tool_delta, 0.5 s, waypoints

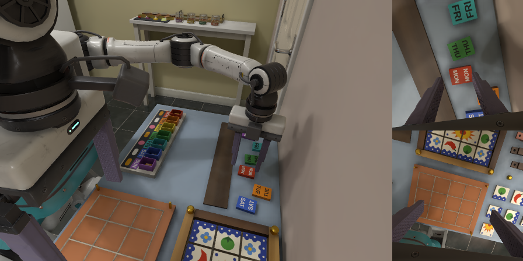R -134 281 169, 0 100 0, -14 0 -99, 128. L 154 464 444, -1 100 0, 93 1 -36, 56. Base. Camera 504, 2 62 78, 100 -3 0

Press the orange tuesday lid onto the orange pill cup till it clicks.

R499499500500500500500 L502508509499500495500 B500500500
